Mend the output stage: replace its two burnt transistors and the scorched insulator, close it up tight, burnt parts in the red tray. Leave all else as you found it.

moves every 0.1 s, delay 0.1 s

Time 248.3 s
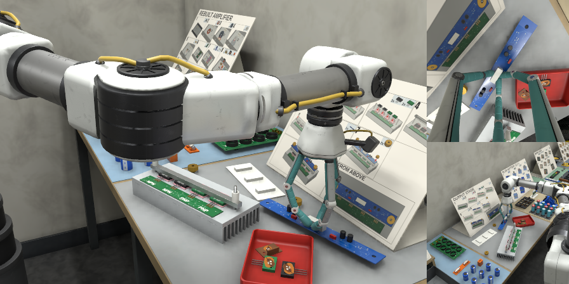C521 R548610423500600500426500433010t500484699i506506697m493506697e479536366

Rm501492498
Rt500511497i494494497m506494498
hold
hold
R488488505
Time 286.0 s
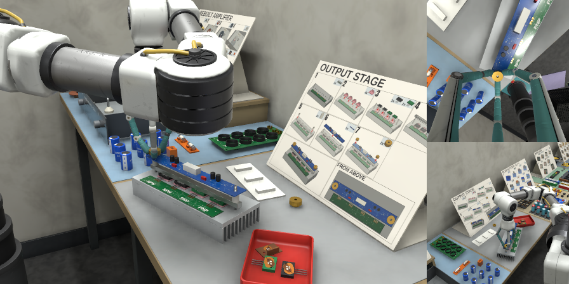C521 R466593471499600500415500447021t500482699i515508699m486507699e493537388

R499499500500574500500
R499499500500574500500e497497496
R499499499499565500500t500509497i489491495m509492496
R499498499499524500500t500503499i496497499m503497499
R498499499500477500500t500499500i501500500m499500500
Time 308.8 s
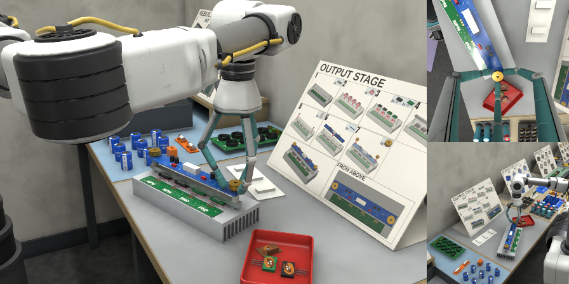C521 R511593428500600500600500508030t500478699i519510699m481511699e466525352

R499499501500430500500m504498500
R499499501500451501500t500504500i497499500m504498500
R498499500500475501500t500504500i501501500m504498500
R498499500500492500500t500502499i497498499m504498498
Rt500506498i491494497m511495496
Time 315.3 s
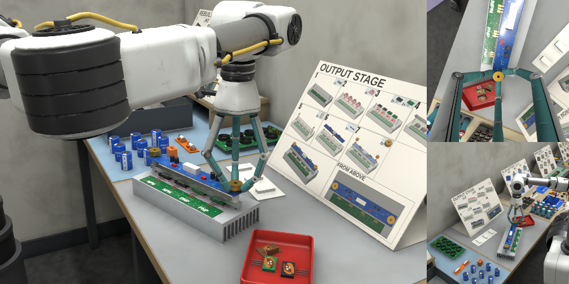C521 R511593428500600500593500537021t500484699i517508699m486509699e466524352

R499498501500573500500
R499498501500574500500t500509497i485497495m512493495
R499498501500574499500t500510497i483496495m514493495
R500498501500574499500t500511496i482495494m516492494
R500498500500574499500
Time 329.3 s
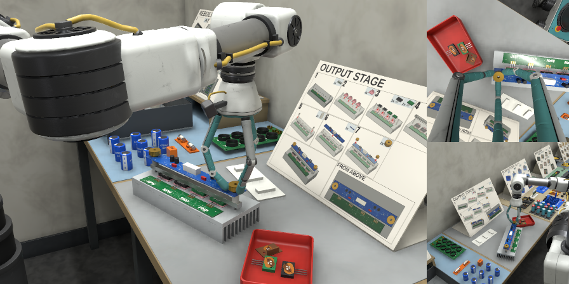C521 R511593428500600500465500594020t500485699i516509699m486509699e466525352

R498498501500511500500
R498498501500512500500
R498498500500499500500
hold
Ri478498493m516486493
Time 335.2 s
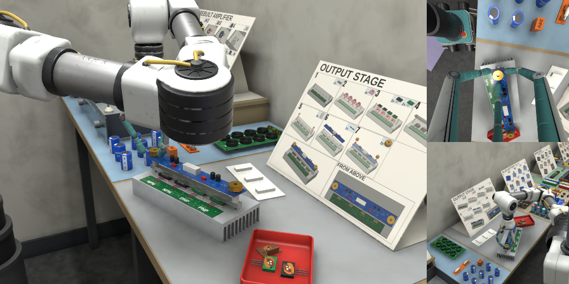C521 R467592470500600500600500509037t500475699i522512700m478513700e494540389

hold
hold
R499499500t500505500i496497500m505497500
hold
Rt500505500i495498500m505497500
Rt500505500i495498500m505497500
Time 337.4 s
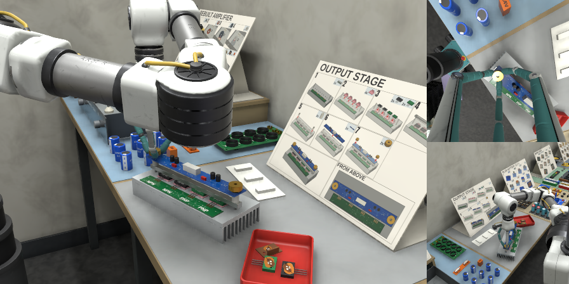C521 R467593470499600500580500440021t500483699i517506699m488511699e493541389

R499499501500558500500t500511497i481499495m510485495
R499499500500546499500t500513496i479499493m512483493
R499499500500531499500i478499493m514483493
R499499500500520500500i478500493
R499499500500514500500m514483493
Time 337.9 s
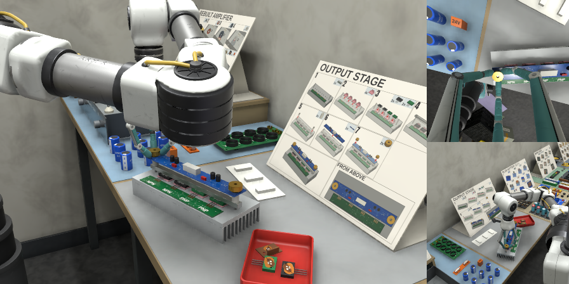C521 R467593471500600500517500401021t500483699i516505699m487509699e493541389

R499499500500513500500i477501494
R499498500500512500500
R499499500500498500500
Ri477501493
hold
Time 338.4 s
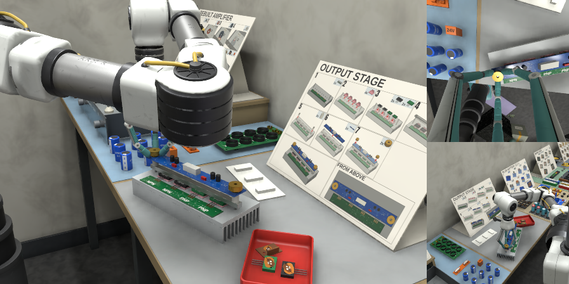C521 R467593471499600500511501401020t500483699i515506699m485508699e493541389

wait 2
R498499500t500510497i485497495m512489494
Rt500503499i494500498m504496498
Rt500499500i500501500m499500500
Rt500499500i501501500m499501500
Rt500498500i501502500m498501500
Rt500498500i501502500m498501500
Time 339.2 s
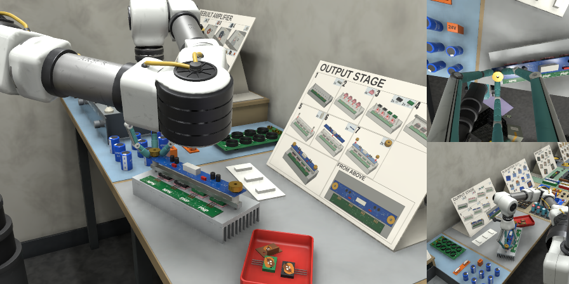C521 R467593471499600500512500401025t500481699i518507699m483508699e493541389

Rt500495500i504504500m495503500
Rm496503500
hold
Ri501501500
R499498501i500501500
R499492501
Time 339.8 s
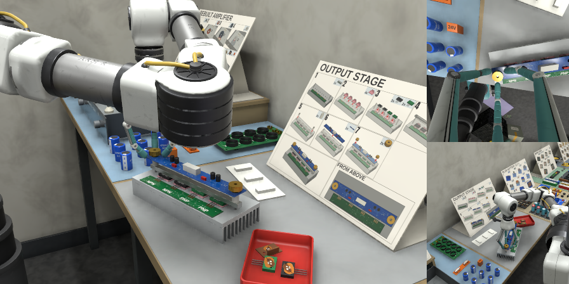C521 R467593471499600500511500401036t500476699i521511699m478512700e493541389

R499485500t500497500i503502500m498502500
R498472500t500491500i508505500m493505500
R498461498t500486500i512507500m488507500e502480501
R498451495t500487500i511507500m488507500e501471498
R498447490e497463491
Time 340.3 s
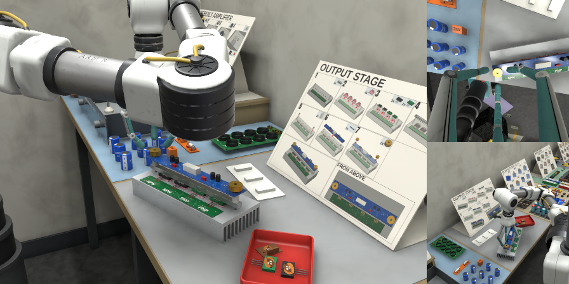C521 R467585470500600501511501401053t500466699i529516700m472516700e494538390

R497450480e491469481
R495457471499500500500e487479472
R495472467e483490467
R495485470
R497494480
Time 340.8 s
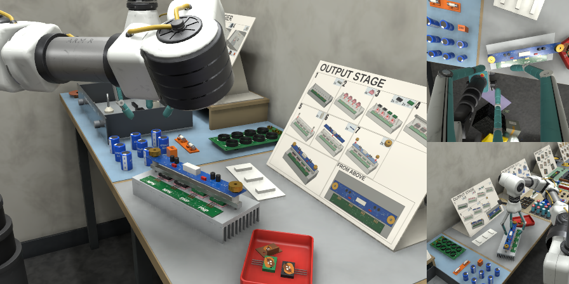C521 R466566461500600501511501401069t500459699i535520699m464521700e491526383

hold
hold
hold
hold
R498499501500500499500
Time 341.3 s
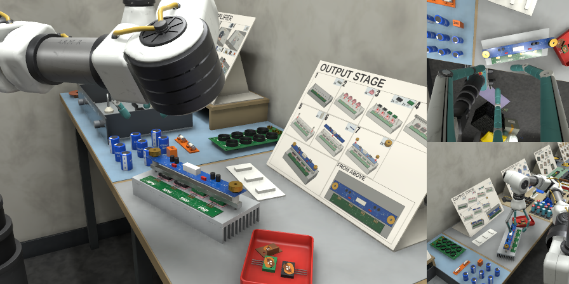C521 R466565456500600500511500401069t500459699i535520699m464521700e488526378

hold
hold
hold
hold
hold
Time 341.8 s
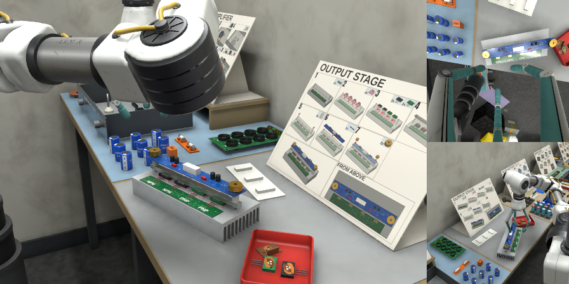C521 R466565456500600500511500401069t500459699i535520699m464521700e489525378

hold
hold
hold
hold
hold
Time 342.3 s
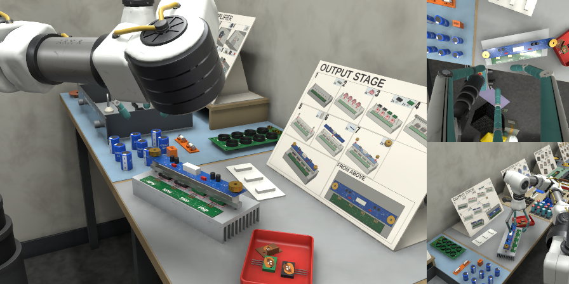C521 R466565456500600500511500401069t500459699i535520699m464521700e489525378

done
